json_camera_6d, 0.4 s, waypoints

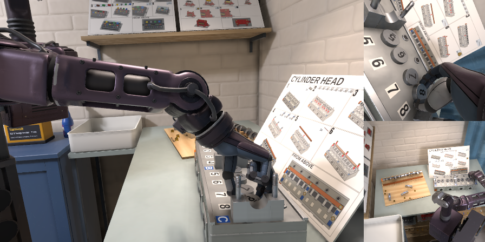R 113 126 392, 11 99 -3, 97 -10 24, 30, tips 12 16 104, 19 59 105, 5 59 105, -8 36 47, -18 35 42. Base. Camera 294, -5 -98 -21
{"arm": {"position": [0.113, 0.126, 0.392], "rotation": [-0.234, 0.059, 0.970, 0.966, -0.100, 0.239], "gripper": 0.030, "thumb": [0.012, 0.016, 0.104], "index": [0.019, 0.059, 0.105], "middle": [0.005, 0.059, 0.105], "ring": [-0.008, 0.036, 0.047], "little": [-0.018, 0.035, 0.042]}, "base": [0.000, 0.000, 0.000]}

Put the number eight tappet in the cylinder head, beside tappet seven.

{"arm": {"position": [0.113, 0.127, 0.392], "rotation": [-0.235, 0.060, 0.970, 0.966, -0.099, 0.240], "gripper": 0.046, "thumb": [0.013, 0.010, 0.104], "index": [0.019, 0.070, 0.105], "middle": [0.005, 0.069, 0.105], "ring": [-0.008, 0.034, 0.052], "little": [-0.018, 0.033, 0.046]}, "base": [0.000, 0.000, 0.000]}
